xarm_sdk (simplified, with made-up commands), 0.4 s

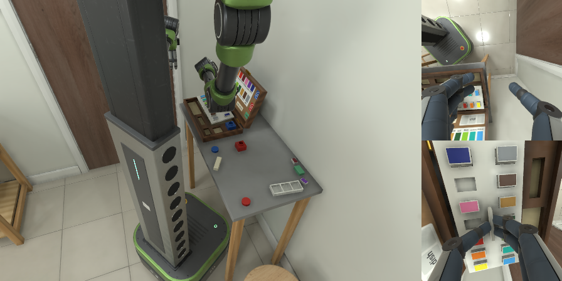R 452 143 871, -3 4 -100, -86 50 4, 0, tips 0 -8 144, 12 8 146, -12 8 146. L 399 395 1042, 0 0 -100, 66 75 0, 59, tips 0 39 146, 12 -38 147, -12 -37 147. Base. Camera -489 -590 1700, 57 46 -68, 64 -77 2
right.set_servo_cartesian([452.5, 143.3, 871.3, 177.4, 1.1, -120.3])
right.set_gripper_position(0)
right.move_thumb(0.0, -8.4, 144.0)
right.move_index(11.5, 8.3, 146.4)
right.move_middle(-11.5, 8.2, 146.3)
left.set_servo_cartesian([398.9, 394.9, 1041.6, -179.9, 0.1, 139.0])
left.set_gripper_position(400)
left.move_thumb(0.0, 38.8, 145.7)
left.move_index(11.5, -37.9, 146.8)
left.move_middle(-11.5, -37.4, 146.7)
base.move(0.0, 0.0, 0.0)

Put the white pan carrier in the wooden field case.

right.set_servo_cartesian([453.3, 145.9, 863.4, 169.8, 0.9, -119.9])
right.move_thumb(0.0, 11.9, 132.9)
right.move_index(11.5, -12.5, 135.4)
right.move_middle(-11.5, -12.5, 134.6)
left.set_servo_cartesian([399.0, 394.8, 1041.6, -180.0, 0.1, 139.0])
left.set_gripper_position(402)
left.move_thumb(0.0, 39.6, 145.7)
left.move_index(11.5, -38.2, 146.7)
left.move_middle(-11.5, -37.3, 146.8)
base.move(0.1, 0.0, 0.0)
